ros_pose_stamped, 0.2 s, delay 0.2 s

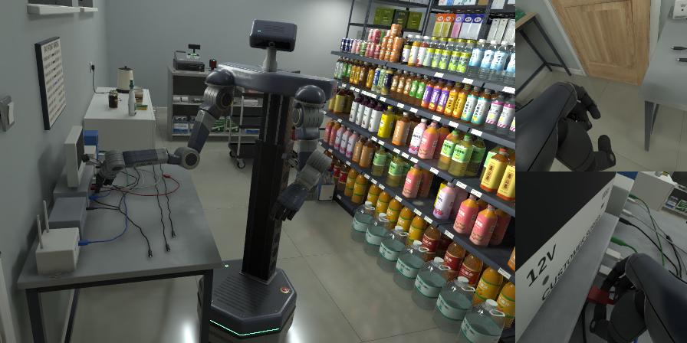R 485 -534 28, 21 -29 -93, -71 -70 6, 5, tips 16 32 106, 18 60 108, 7 45 63, -10 41 57, -22 41 51. L 439 270 155, 0 -34 -94, -100 0 0, 14, tips 17 -27 107, 17 -68 108, 6 -44 74, -10 -40 66, -22 -39 59. Base. Camera 1469 668 752, -84 -39 -37, -46 88 10
right_pose: {position: {x: 0.4853, y: -0.5343, z: 0.0277}, orientation: {x: 0.909, y: -0.374, z: 0.156, w: 0.096}}
right_gripper: {position: 0.0050}
right_thumb: {thumb_x: 0.0158, thumb_y: 0.0322, thumb_z: 0.1062}
right_index: {index_x: 0.0181, index_y: 0.0597, index_z: 0.1079}
right_middle: {middle_x: 0.0068, middle_y: 0.0447, middle_z: 0.0629}
right_ring: {ring_x: -0.0101, ring_y: 0.0414, ring_z: 0.0565}
right_little: {little_x: -0.0217, little_y: 0.0412, little_z: 0.0514}
left_pose: {position: {x: 0.4385, y: 0.2698, z: 0.1549}, orientation: {x: 0.696, y: -0.697, z: 0.124, w: 0.123}}
left_gripper: {position: 0.0138}
left_thumb: {thumb_x: 0.0170, thumb_y: -0.0268, thumb_z: 0.1068}
left_index: {index_x: 0.0173, index_y: -0.0675, index_z: 0.1077}
left_middle: {middle_x: 0.0064, middle_y: -0.0438, middle_z: 0.0742}
left_ring: {ring_x: -0.0099, ring_y: -0.0403, ring_z: 0.0658}
left_little: {little_x: -0.0215, little_y: -0.0387, little_z: 0.0594}
base: {forward: 0.0000, left: 0.0000, turn_left: 0.000}

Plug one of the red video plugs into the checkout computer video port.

right_pose: {position: {x: 0.4936, y: -0.5400, z: 0.0295}, orientation: {x: 0.910, y: -0.372, z: 0.159, w: 0.095}}
right_gripper: {position: 0.0000}
right_thumb: {thumb_x: 0.0201, thumb_y: 0.0532, thumb_z: 0.0926}
right_index: {index_x: 0.0242, index_y: 0.0353, index_z: 0.0908}
right_middle: {middle_x: 0.0068, middle_y: 0.0447, middle_z: 0.0626}
right_ring: {ring_x: -0.0101, ring_y: 0.0434, ring_z: 0.0555}
right_little: {little_x: -0.0211, little_y: 0.0405, little_z: 0.0521}
left_pose: {position: {x: 0.4392, y: 0.2696, z: 0.1547}, orientation: {x: 0.696, y: -0.697, z: 0.123, w: 0.123}}
left_gripper: {position: 0.0142}
left_thumb: {thumb_x: 0.0169, thumb_y: -0.0259, thumb_z: 0.1069}
left_index: {index_x: 0.0171, index_y: -0.0679, index_z: 0.1078}
left_middle: {middle_x: 0.0064, middle_y: -0.0437, middle_z: 0.0750}
left_ring: {ring_x: -0.0100, ring_y: -0.0403, ring_z: 0.0659}
left_little: {little_x: -0.0213, little_y: -0.0386, little_z: 0.0593}
